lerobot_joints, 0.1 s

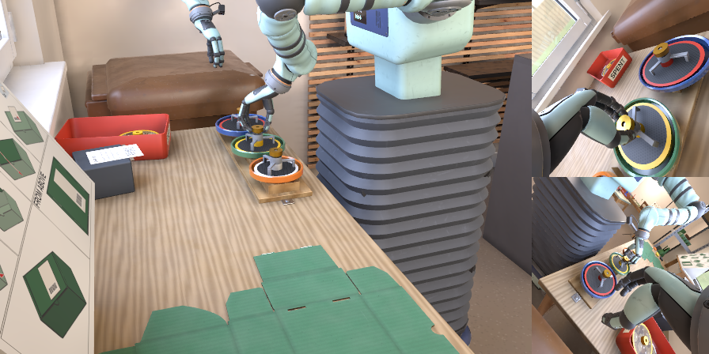R joints 64 96 -75 105 157 -75 -70, 381 -349 192, 0 0 -100, -13 99 0, 42, tips 13 12 104, 20 67 105, 5 66 105. L joints 98 20 -109 119 56 -80 138, 342 -58 91, -1 0 -100, -89 45 1, 22, tips 13 -22 104, 20 -57 105, 4 -56 105. Torso joints 260. Base. Camera 671 1127 529, -25 -87 -42, -96 29 -2
{"right_j1.pos": 63.9, "right_j2.pos": 95.9, "right_j3.pos": -74.6, "right_j4.pos": 105.0, "right_j5.pos": 156.9, "right_j6.pos": -74.7, "right_j7.pos": -69.7, "right_grip.pos": 52, "right_thumb_x.pos": 12.9, "right_thumb_y.pos": 11.8, "right_thumb_z.pos": 104.3, "right_index_x.pos": 20.3, "right_index_y.pos": 66.6, "right_index_z.pos": 105.4, "right_middle_x.pos": 5.1, "right_middle_y.pos": 66.2, "right_middle_z.pos": 104.9, "left_j1.pos": 97.8, "left_j2.pos": 19.7, "left_j3.pos": -109.3, "left_j4.pos": 118.7, "left_j5.pos": 55.7, "left_j6.pos": -80.3, "left_j7.pos": 138.2, "left_grip.pos": 27, "left_thumb_x.pos": 13.4, "left_thumb_y.pos": -21.8, "left_thumb_z.pos": 104.4, "left_index_x.pos": 20.3, "left_index_y.pos": -56.7, "left_index_z.pos": 104.7, "left_middle_x.pos": 4.5, "left_middle_y.pos": -56.1, "left_middle_z.pos": 104.9, "t1.pos": 260.3, "forward.pos": 0.0, "left.pos": 0.0, "turn_left.pos": 0.0}

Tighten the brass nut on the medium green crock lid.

{"right_j1.pos": 63.8, "right_j2.pos": 95.9, "right_j3.pos": -74.6, "right_j4.pos": 104.9, "right_j5.pos": 157.1, "right_j6.pos": -74.8, "right_j7.pos": -69.9, "right_grip.pos": 53, "right_thumb_x.pos": 13.0, "right_thumb_y.pos": 11.5, "right_thumb_z.pos": 104.3, "right_index_x.pos": 19.5, "right_index_y.pos": 66.9, "right_index_z.pos": 104.6, "right_middle_x.pos": 5.1, "right_middle_y.pos": 66.2, "right_middle_z.pos": 104.9, "left_j1.pos": 99.9, "left_j2.pos": 25.2, "left_j3.pos": -113.1, "left_j4.pos": 118.7, "left_j5.pos": 40.4, "left_j6.pos": -55.4, "left_j7.pos": 113.0, "left_grip.pos": 9, "left_thumb_x.pos": 15.5, "left_thumb_y.pos": -43.8, "left_thumb_z.pos": 97.3, "left_index_x.pos": 18.3, "left_index_y.pos": -47.8, "left_index_z.pos": 102.3, "left_middle_x.pos": 4.5, "left_middle_y.pos": -45.5, "left_middle_z.pos": 101.1, "t1.pos": 260.3, "forward.pos": 0.0, "left.pos": 0.0, "turn_left.pos": 0.0}
